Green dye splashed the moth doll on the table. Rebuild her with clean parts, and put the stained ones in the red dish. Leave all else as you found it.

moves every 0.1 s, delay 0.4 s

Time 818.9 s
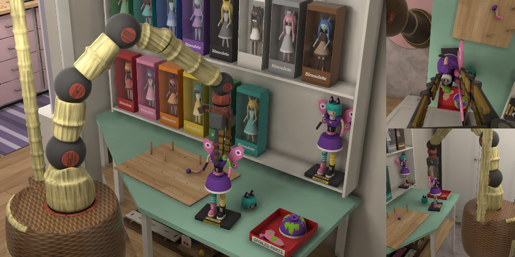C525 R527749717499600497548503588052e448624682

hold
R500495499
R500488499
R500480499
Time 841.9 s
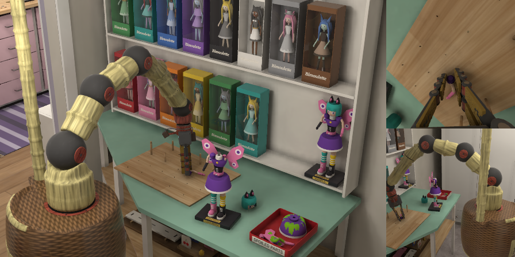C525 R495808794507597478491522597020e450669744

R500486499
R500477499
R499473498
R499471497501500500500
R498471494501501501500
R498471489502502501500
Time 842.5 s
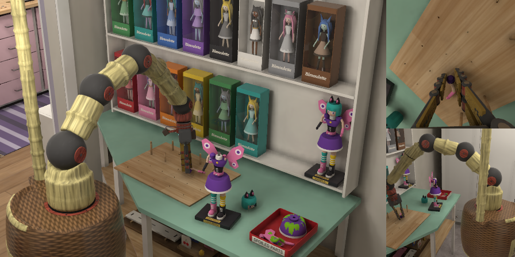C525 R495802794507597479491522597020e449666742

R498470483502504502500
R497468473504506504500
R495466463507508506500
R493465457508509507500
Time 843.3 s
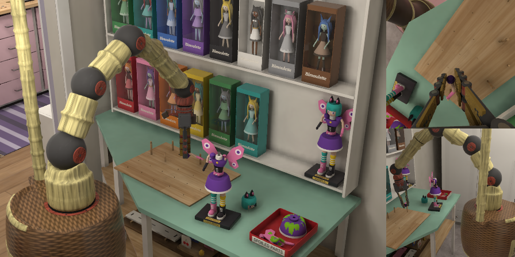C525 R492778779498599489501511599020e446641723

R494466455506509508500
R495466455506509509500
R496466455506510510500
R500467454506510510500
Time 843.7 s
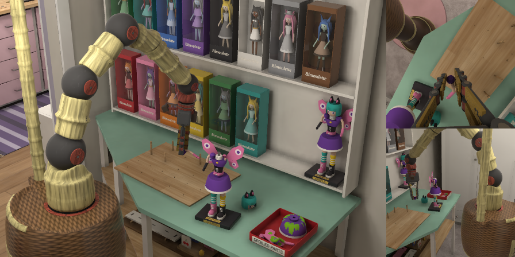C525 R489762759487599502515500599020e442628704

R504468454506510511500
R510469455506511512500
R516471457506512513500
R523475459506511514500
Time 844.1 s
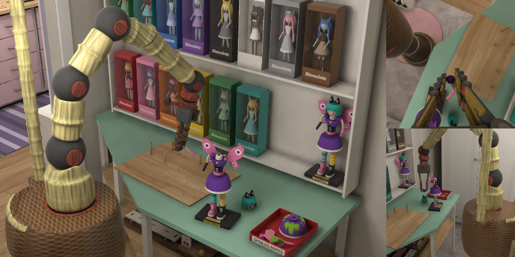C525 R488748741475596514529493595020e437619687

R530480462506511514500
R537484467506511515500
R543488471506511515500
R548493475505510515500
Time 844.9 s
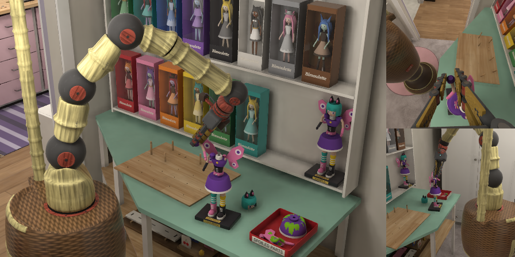C525 R511732714452578540558494581020e456624670

R528512498502504507500
R513517503501503504500
R503520506
R496519506
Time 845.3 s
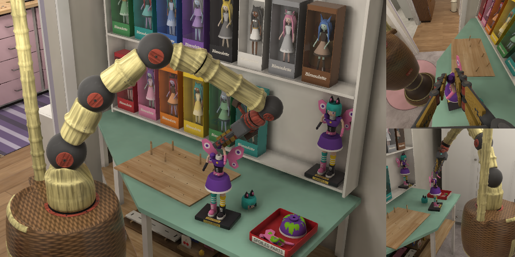C525 R532734708443566549566501575020e476638667

R495514505
R497508503
R499503501
hold
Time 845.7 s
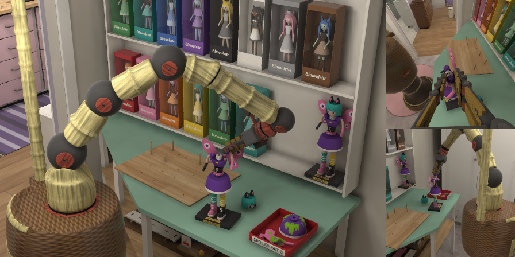C525 R533740710442564551568503574020e482644667

hold
hold
hold
R498501501
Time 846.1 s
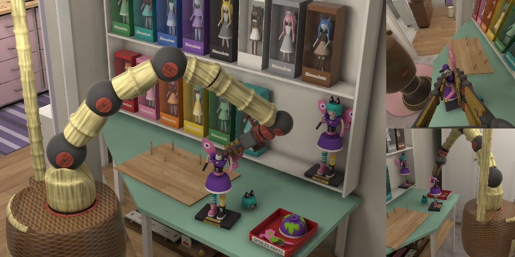C525 R533742711442564551568503574020e482645668

R498502502
hold
R498501502
R498500501
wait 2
R498503500
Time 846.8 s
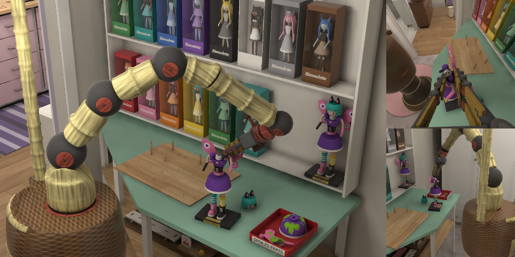C525 R533742711442564551568503574020e482645668

R497505500
R497506500
R498506500
R499506500
R499505500
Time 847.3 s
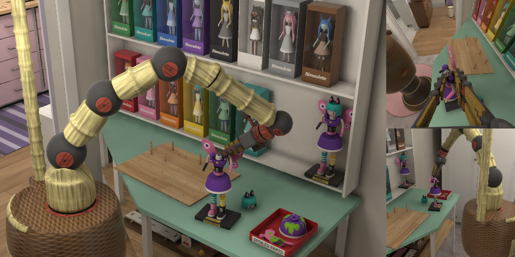C525 R533743711442564551568503574020e483645668

hold
hold
hold
R498502500
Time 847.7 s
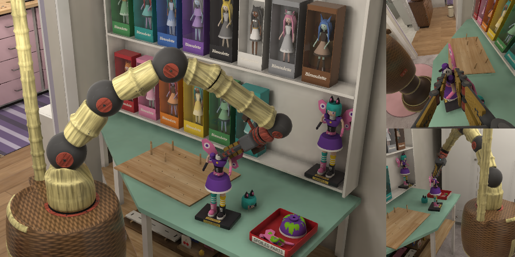C525 R533745711442564551568503574020e483646668

R498503500
R497505500
R497507500
R496508500
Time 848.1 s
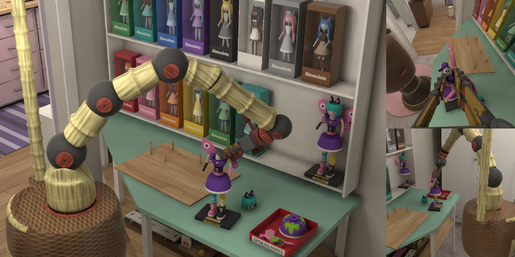C525 R533745711442564550568503574020e483646668

R496509501
hold
R496509501
hold
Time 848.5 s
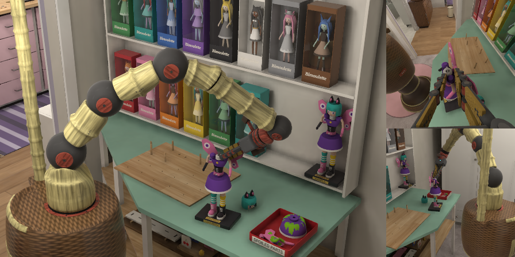C525 R532746711443564551568502573020e484647668

hold
R496511502
R495513502
hold
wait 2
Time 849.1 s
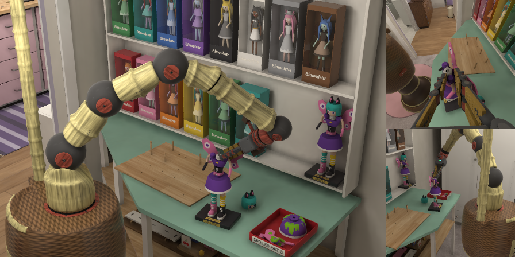C525 R532746711442564551568502574020e484647668

R495510501499501500500
R495508501499502500500
R496507501499503500500
R496505501499503500500
R497503500499503500500
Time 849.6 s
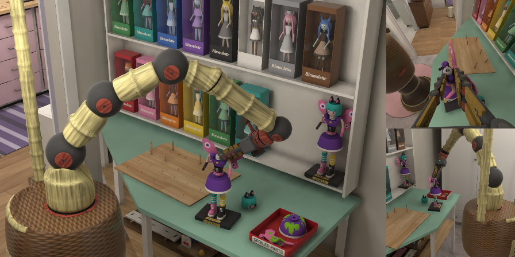C525 R532746711443564551568502573020e484647668

R497502500499504500500
R498500500
R498499500499503500510
R498499500500502500506
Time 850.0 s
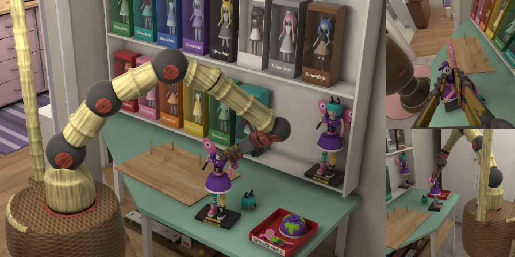C525 R532746711444564553570502571020e483646667

R498499500500501500500
hold
hold
hold
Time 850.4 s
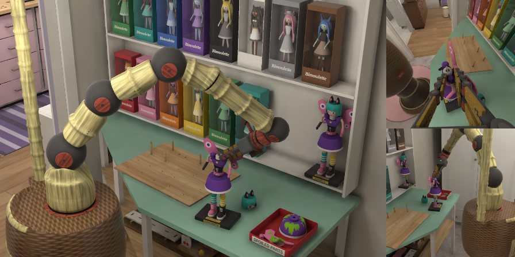C525 R532746711446564554573503568020e482645666

hold
hold
R502497497
R506493494
R509488490
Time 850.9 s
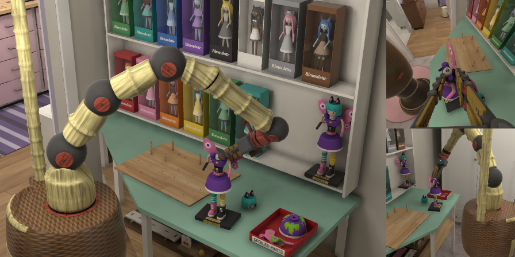C525 R532746711446564555573503568026e482644666

R511486488500500500540
R513482487501498498540
R515479486503496495540
R520473485505493491540
R526467485507490488540
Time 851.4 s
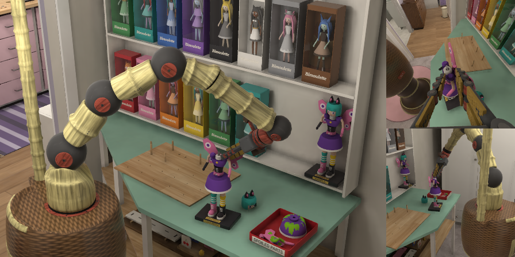C525 R535742708446564555573503568026e482645664

R530466488507488486540
R532470492507488486537
R531478499507489487500
R529485506506490488500
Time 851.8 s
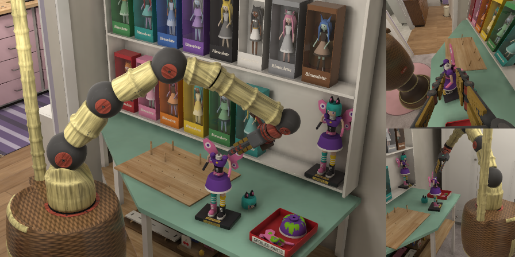C525 R543732701448566554568493573033e483644662

R524495513505491490500
R519505517505491491500
R513520519505490489500
R510532520506489487500
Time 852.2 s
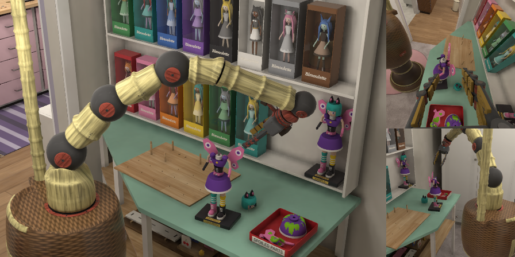C525 R556721699452570553552474581068e488649661

R505540519506488486500
R502545518506487486500
R499548517506487486500
R497550516506487486500
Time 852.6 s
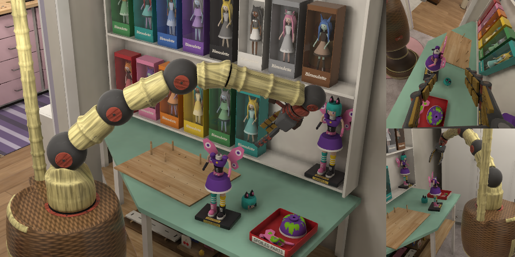C525 R565725705455574551535462586074e492655665

R495551515506487486500
R495552514505486486500
R494553513504486486500
R494554514504486486500
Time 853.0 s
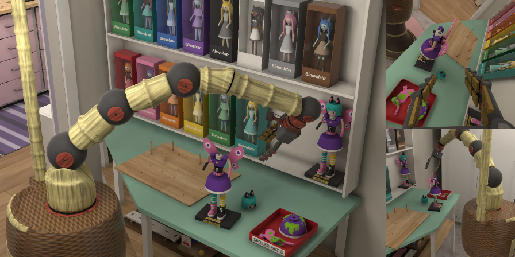C525 R566746713461577550508449586074e493659669

R493555514504486486500
R493554512504486487500
R493548510503488489500
R495540508503491491500
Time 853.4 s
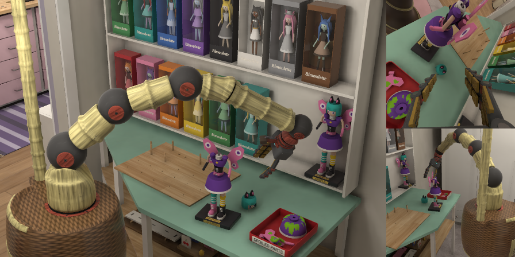C525 R565767719466581548480444581074e495664673

R497528505502495494500
R497518502
R499507500
hold
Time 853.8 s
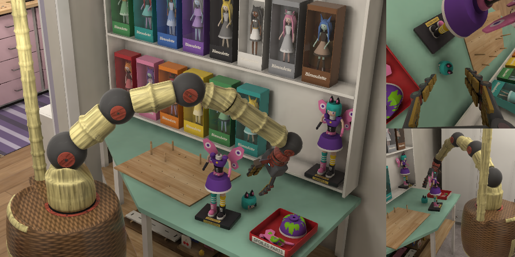C525 R563785723470583546460445573074e497672677

R499500500
hold
R498502501
R496506503
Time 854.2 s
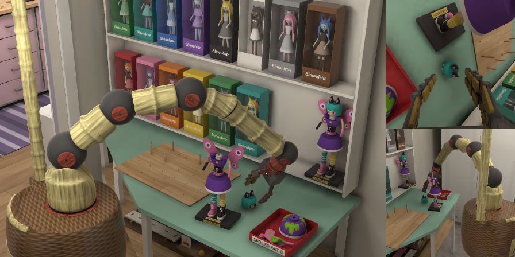C525 R562792724471584546456445571074e497674677

R494512506
R492519510
R490525513500499499500
R489526514
R491523513
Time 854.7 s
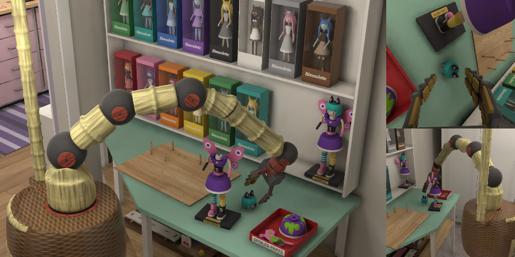C525 R562793725471584546456445571074e497675678

R493517509
R494512506
R496506503
Re506502502
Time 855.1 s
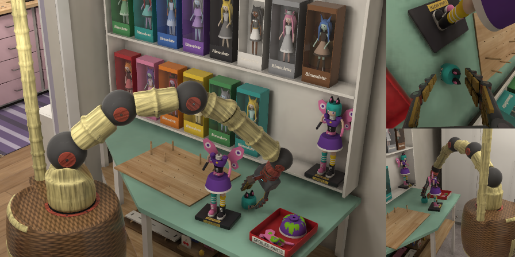C525 R558803730471584546455446571074e498680681

hold
R499501499500500500481
hold
R499500500
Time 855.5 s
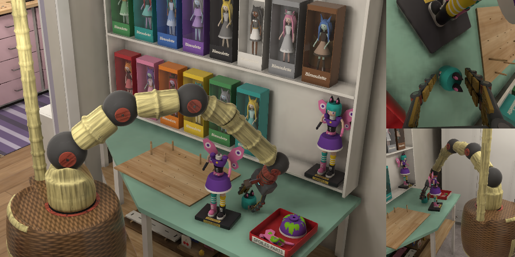C525 R557807732471584546455446571074e499681683

hold
hold
hold
hold
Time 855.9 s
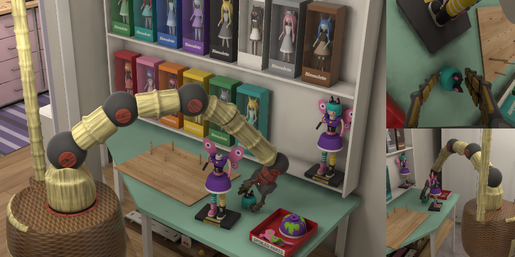C525 R557807732471584546455446571070e499681683

hold
hold
R499500500500500500506
hold
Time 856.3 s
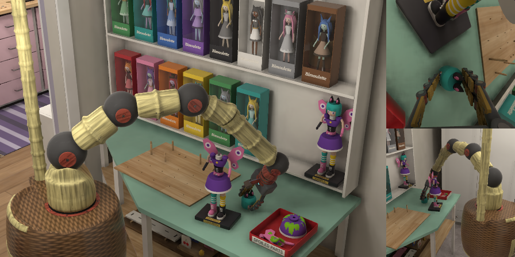C525 R557807732471584546455446571059e499681683

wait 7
R500500499
hold
hold
hold
R498493500
R498484499
R499469497500501500500
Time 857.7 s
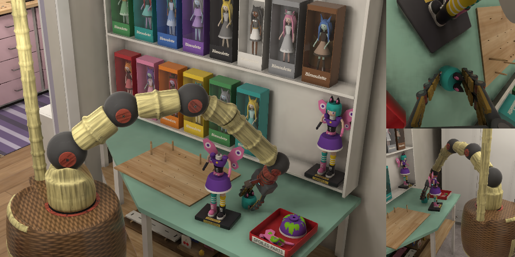C525 R557807732471584546455446571059e499681683

R499458492499502500500
R499453482499504500500
R498454471498505500500
R497459461498507500500
R498460457498508500500
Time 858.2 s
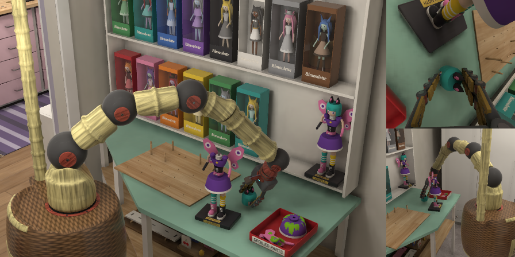C525 R557798731472584546456446572059e496672681

R497461456498509500500
R496459458498511500500
R492458462497513500500
R489456465497514500500
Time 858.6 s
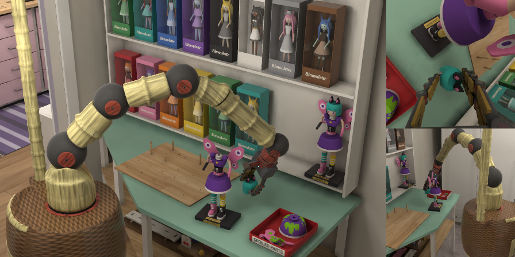C525 R556778717478586547463448577059e488657673

R485457473497516500500
R482460481498517500500
R480466490499517499500
R479469497500517499500
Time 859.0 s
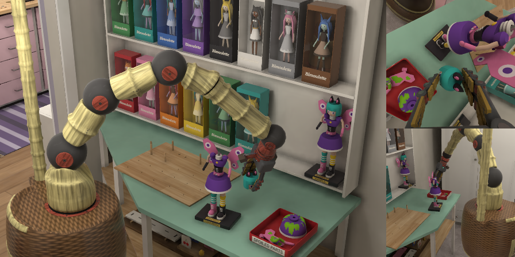C525 R554763702485587547475450583059e477641664

R477473505500518500500
R476475510501518500500
R474479516501517500500
R474481520502517500500
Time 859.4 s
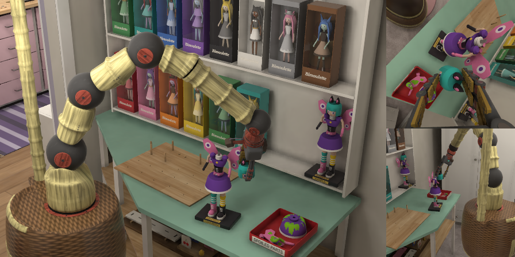C525 R546746695500588548498452588059e460627661

R473484525503517500500
R473486527504516499500
R475488525503514499500
R479490521503512500500e473488504
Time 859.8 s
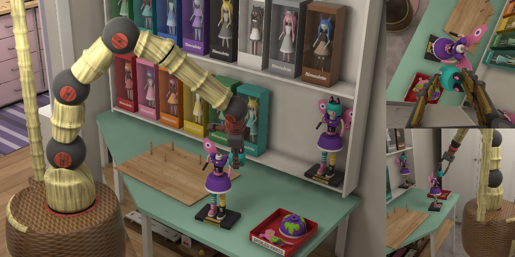C525 R538738700511587548517451586059e442618663

R485493515503509500500
R491496509502506500500
R495499503
R498500500
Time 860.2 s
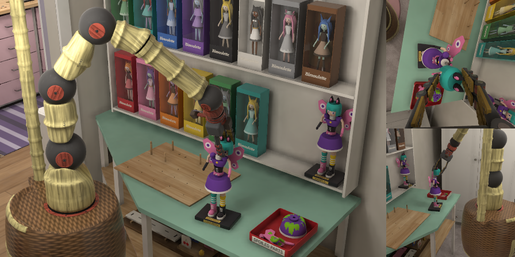C525 R528732710523585548535447578059e427613665

hold
hold
R499500499
hold
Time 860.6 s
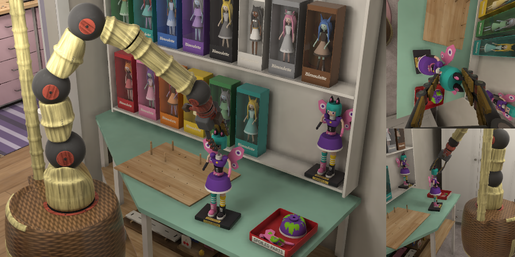C525 R524731714526584547540446574059e424612665

R499503500
R500506500
R501508500
R500508499
R499507499
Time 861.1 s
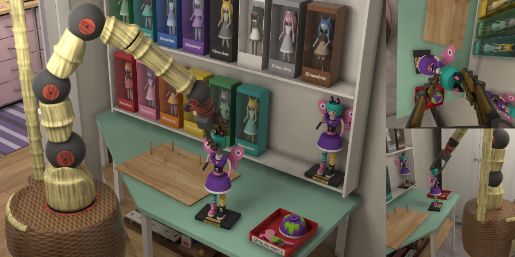C525 R524731714526584548540446574059e424612665

R499507499
R499506499
R499506499
hold
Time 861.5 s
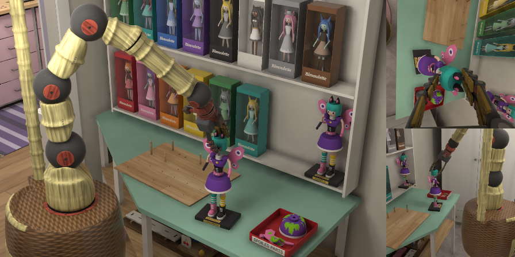C525 R525734714526584548540446574059e426613666

hold
hold
R499504499
R499506499
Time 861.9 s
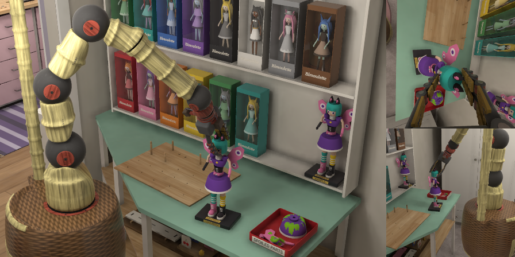C525 R525735714526584548540446574059e427613666

R499508499
R498508499
R498509499
R498509499
R498507499
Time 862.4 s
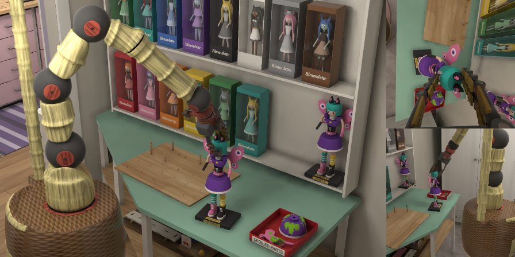C525 R525736714526584548540446574059e428614666

hold
hold
R499504499
R499501499500500501515
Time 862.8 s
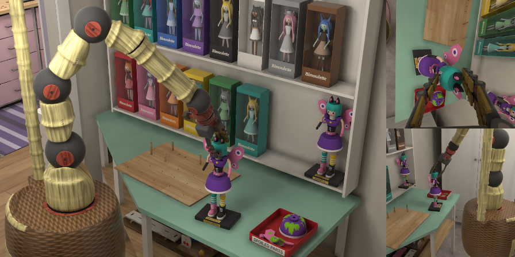C525 R525738714527584548540445573059e428614666

R499500499
hold
hold
hold
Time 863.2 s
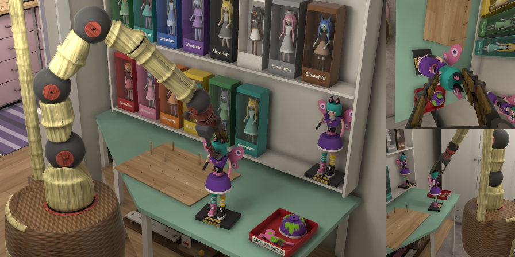C525 R525738714526584548540445573059e428614666

hold
R499500499
R498496497
R496490494
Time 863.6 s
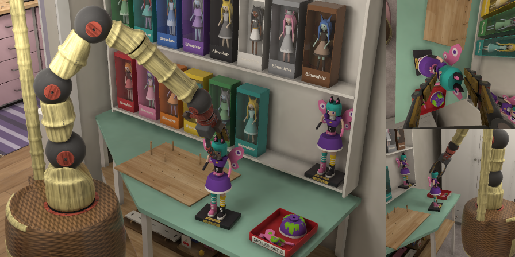C525 R525738714526584548540445573074e428614666

R494483490
R493478487
R494474488
R496471491
R498469496
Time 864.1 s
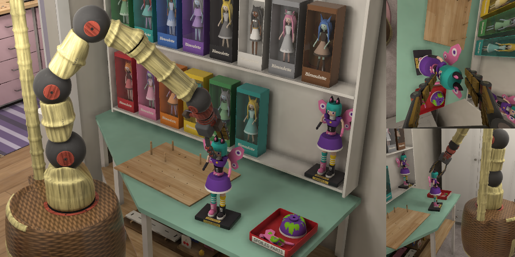C525 R524734712526584548540445573074e424612665

R499469499
R499476500
R499485500
R499493499
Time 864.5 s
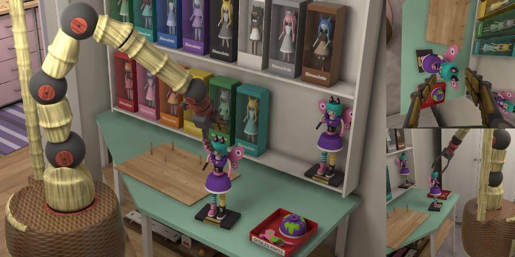C525 R522722709526584548540445573074e416609663

R500498499
hold
hold
hold
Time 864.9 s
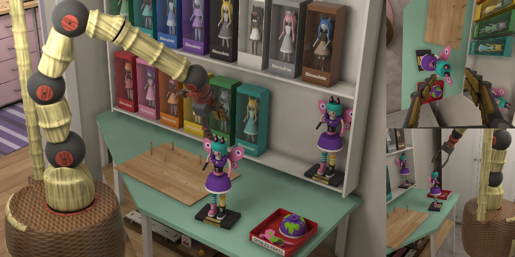C525 R522714709526584548540445573074e413608662

hold
hold
R499501499
hold
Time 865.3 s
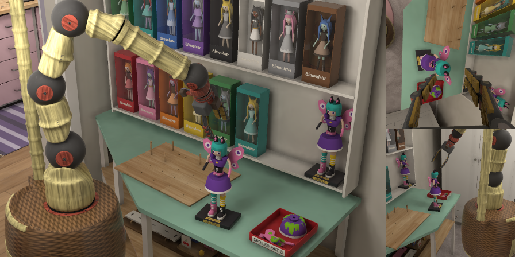C525 R522714709526584548540445573074e413608662

hold
hold
hold
hold
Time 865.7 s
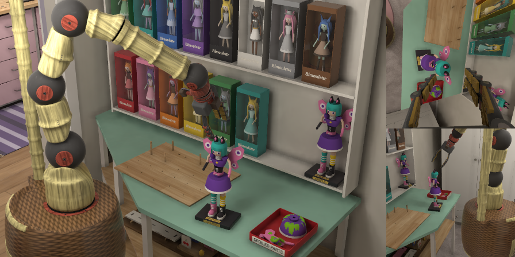C525 R522715709526584548540445573074e413608662

hold
hold
hold
hold
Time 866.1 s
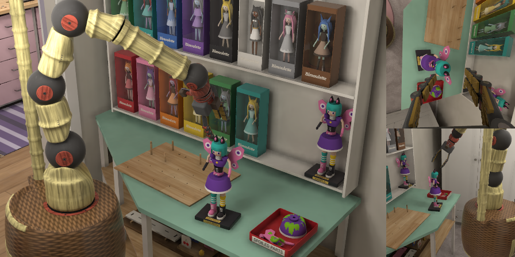C525 R522715709526584548540445573074e413608662

done
